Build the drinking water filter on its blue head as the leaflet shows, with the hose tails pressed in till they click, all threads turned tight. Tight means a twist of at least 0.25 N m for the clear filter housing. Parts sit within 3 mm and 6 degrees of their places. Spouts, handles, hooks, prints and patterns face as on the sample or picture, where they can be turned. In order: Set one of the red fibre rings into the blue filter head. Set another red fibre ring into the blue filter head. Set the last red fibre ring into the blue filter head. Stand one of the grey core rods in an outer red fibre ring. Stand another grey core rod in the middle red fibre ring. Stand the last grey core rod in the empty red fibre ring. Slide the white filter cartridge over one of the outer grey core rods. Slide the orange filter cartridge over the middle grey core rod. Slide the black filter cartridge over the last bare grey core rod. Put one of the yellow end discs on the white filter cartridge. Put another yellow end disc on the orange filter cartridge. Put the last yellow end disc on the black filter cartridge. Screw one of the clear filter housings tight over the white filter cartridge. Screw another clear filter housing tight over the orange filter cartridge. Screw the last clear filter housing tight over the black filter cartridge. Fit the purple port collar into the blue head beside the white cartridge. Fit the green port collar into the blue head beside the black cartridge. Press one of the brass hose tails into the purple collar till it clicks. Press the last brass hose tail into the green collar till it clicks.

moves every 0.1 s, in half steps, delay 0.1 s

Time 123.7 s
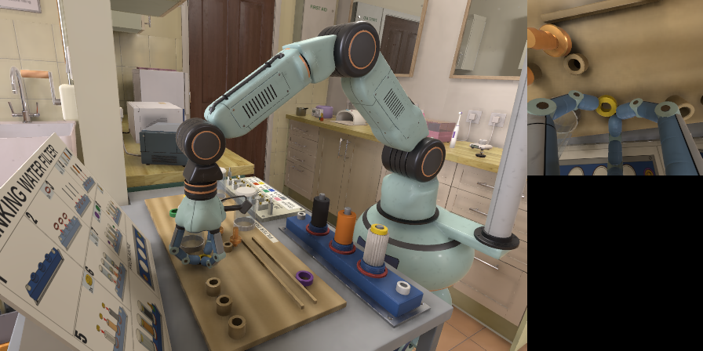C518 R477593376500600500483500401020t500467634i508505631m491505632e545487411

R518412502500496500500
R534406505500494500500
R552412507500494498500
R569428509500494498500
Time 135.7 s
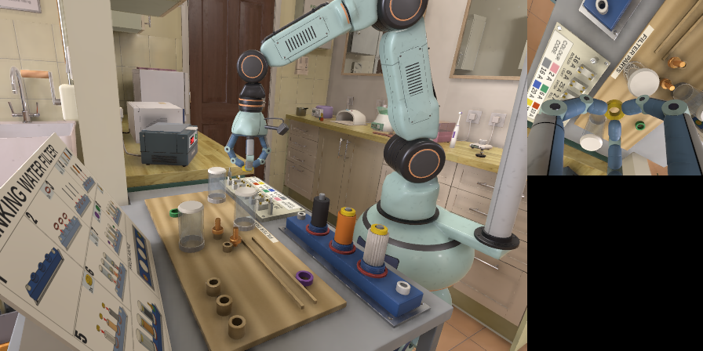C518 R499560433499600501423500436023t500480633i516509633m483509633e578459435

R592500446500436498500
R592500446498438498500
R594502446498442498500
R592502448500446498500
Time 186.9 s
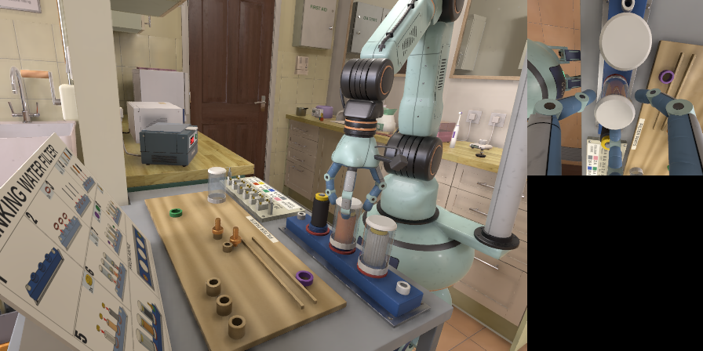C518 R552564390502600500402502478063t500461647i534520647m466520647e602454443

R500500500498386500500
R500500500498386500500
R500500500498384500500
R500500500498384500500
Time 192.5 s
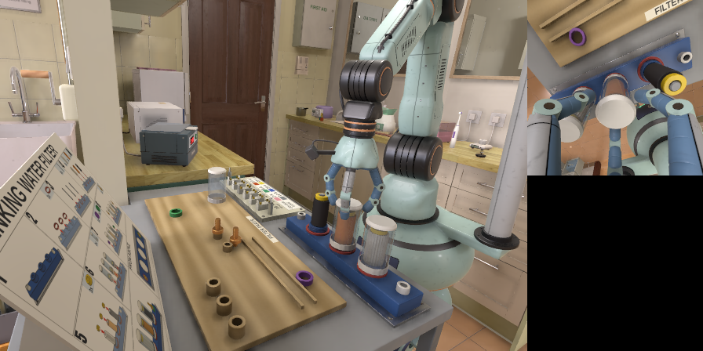C518 R552564390502600500535500594062t500461647i534520646m466519647e602454443

R500500500498388500500
R500500500498386500500
R500500500498384500500
R500500500498386500500
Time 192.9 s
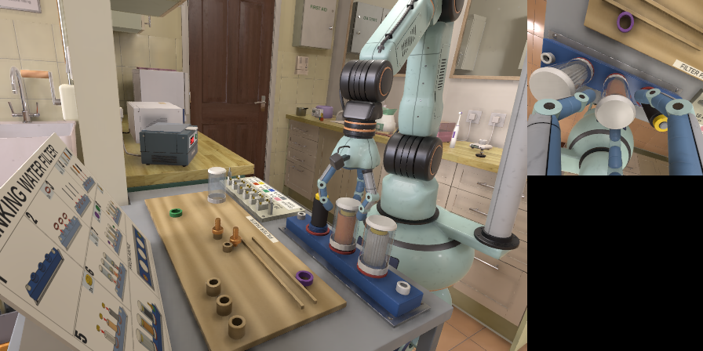C518 R552564390502600500452501588062t500461647i534520646m466520647e602454443

R500500500496386499500
R500500500496384499500
R500500500498388500500
R500500500498386500500
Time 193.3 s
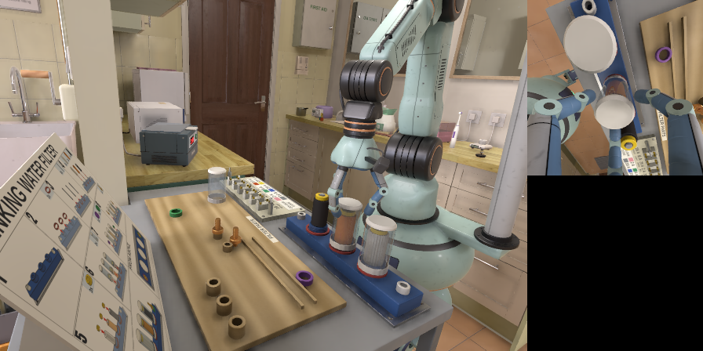C518 R552564390502600500402502521062t500461647i534520646m466520647e602454443

R500500500498384500500
R500500500498386500500
R500500500498384500500
R500500500498384500500
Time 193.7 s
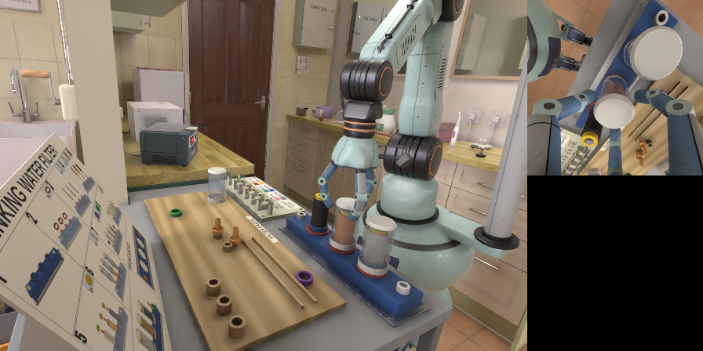C518 R552564390502600500420501440062t500461647i534520646m466520647e602454443

R500500500498386500500
R500500500498384500500
R500500500498386500500
R500500500498388500500
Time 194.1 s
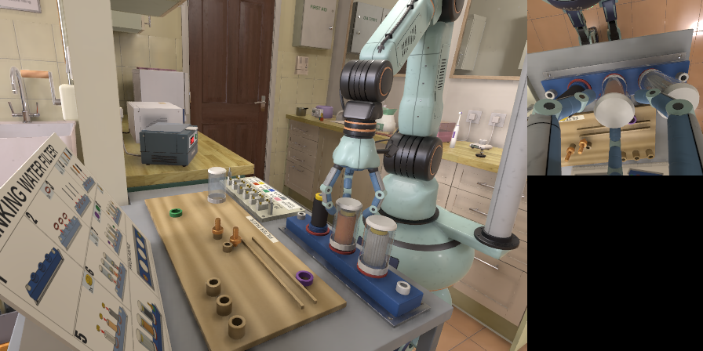C518 R552564390502600500495500400062t500461647i534520646m466520647e602454443

R500500500498386500500
R500500500498384500500
R502500500498386500500
R502500500498386500500
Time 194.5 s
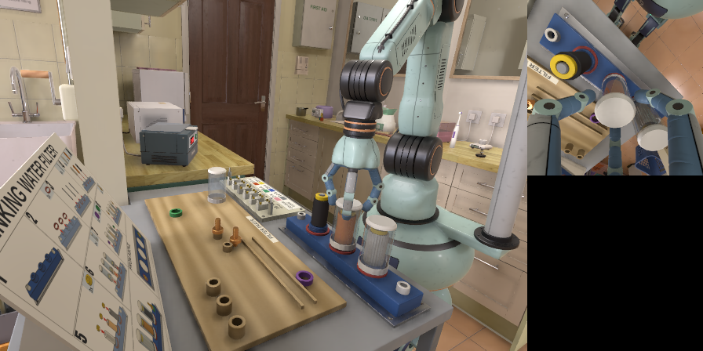C518 R552564390502600500572499431062t500461647i534520646m466520647e602454443

R500500500496386499500t500505500i496498500m504498500
R500500500496386499500
R500500500498392500500t500505500i496498500m504498500
R500500500498418500500t500505500i496498500m504497500
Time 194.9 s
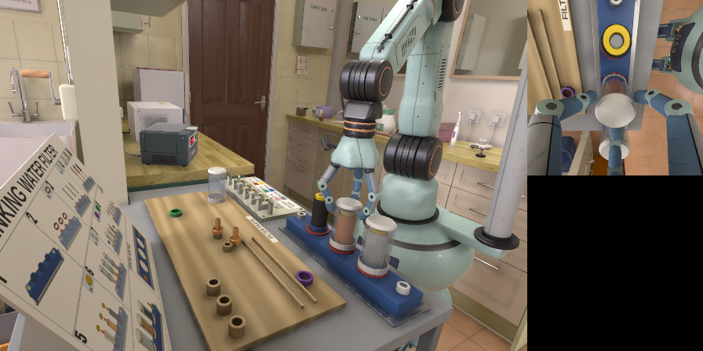C518 R552564390502600500599498510056t500464647i531518646m468518647e602454443

R500502500498450500500t500499500i501500500m504497500
R500500500500476500500t500499500i501499500m504497500
Rt500505499i495495499m505497499
Rt500516496i483489494m516491494
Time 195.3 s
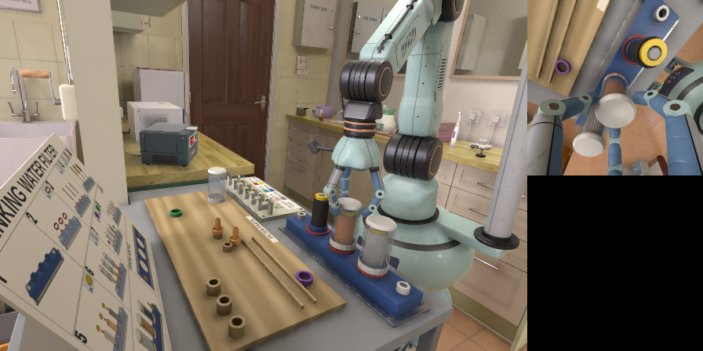C518 R552564390502600500586498551053t500465647i531519647m471516647e602454443

Rt500523491i472483487m526486486
R500500500500508500500t500525490i470482485m530484484
R500500500500548500500
R500500500502590500500i470483485
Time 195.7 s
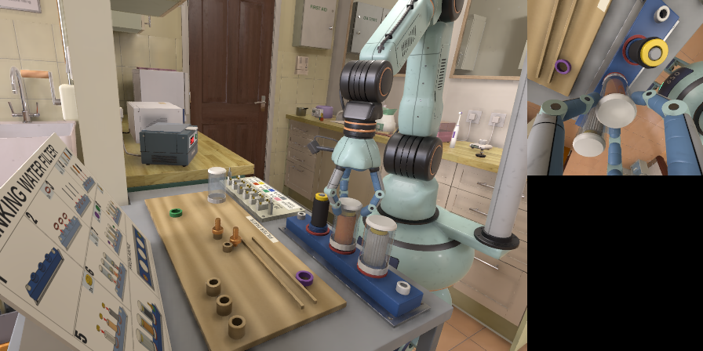C518 R552564390502600500587498549048t500469646i529517646m473515646e601454443

R500500500502612500500m528484485
R500500500502614500500
R502500500502616500500
R502500500504614501500
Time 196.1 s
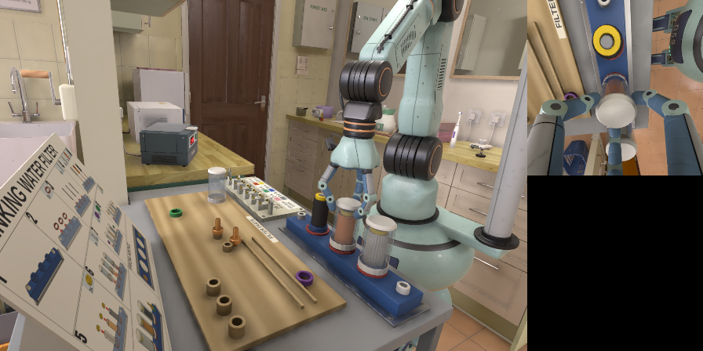C518 R552565390502600500597498476048t500469646i529517646m473515646e602454443

R502500500504614499500
R502500498502614500500
R502500498502616500500i469485485
R502500498502614500500
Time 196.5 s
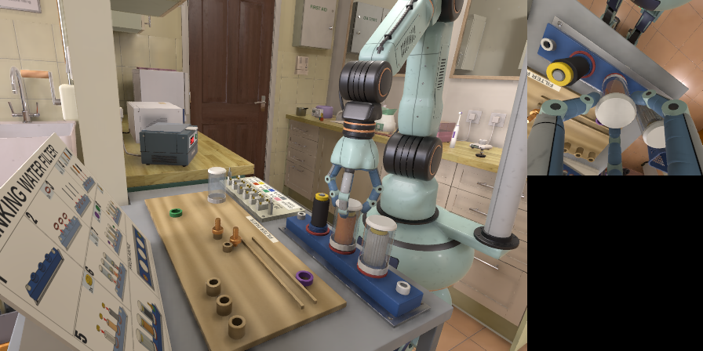C518 R552565390501600500544499410048t500468646i529517646m473514646e602454443

R502500498502614498500
R502500498502616498500
R501500496502616500500
R501500496502614500500
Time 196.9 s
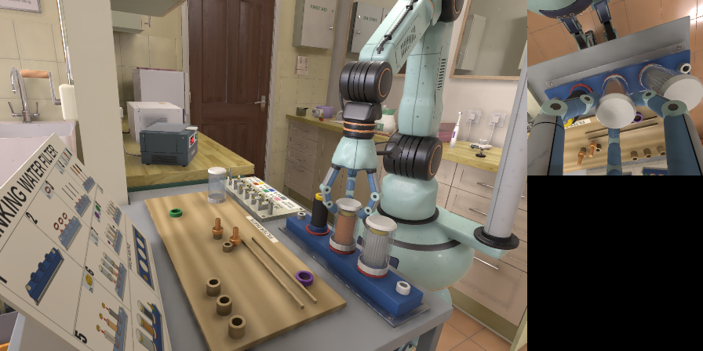C518 R552565390502600500471500404048t500468646i528517646m472514646e602454443

R501500496502614498500
R501500496502612498500i471484486m530487486
R499500496502614500500
R499500496502614500500
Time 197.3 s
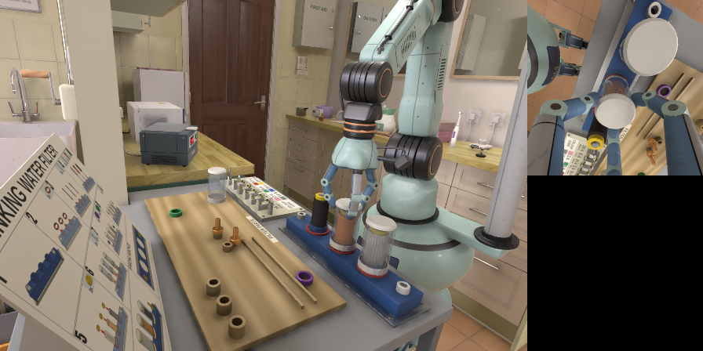C518 R552565390502600500405502470048t500468646i527518646m472514646e602454443

R499500496502614500500
R499500496502616498500
R498500498502616498500
R496500497502614500500i472483485
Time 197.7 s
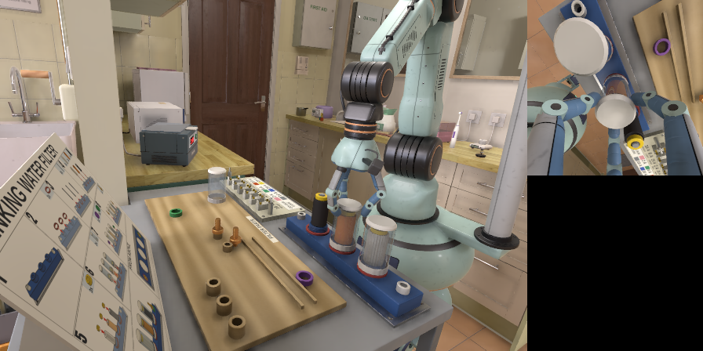C518 R552565390502600500415501553048t500469646i527518646m472514646e601454443

R496500497502614500500m531487485
R496500497502616500500
R496500497502614500500
R498500500502608500500t500518493i478487490m524490490
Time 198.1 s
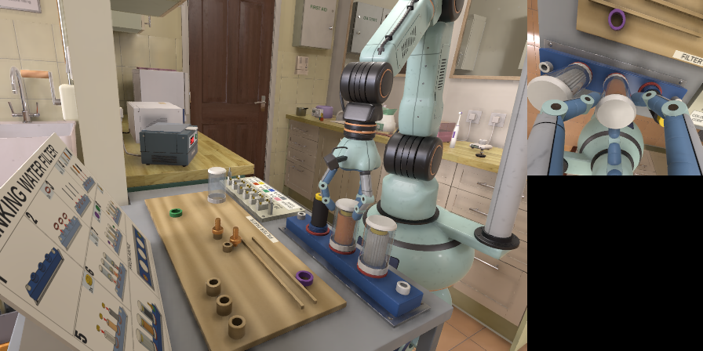C518 R552565390502600500486500599048t500469646i528518646m472515646e601454443

R498500500500582500500t500506498i492495498m508496498
R498500500500552500500t500499500i500501500m499500500
R498500500500524500500t500496500i502501500m497501500
Rt500495500i504502500m496502500
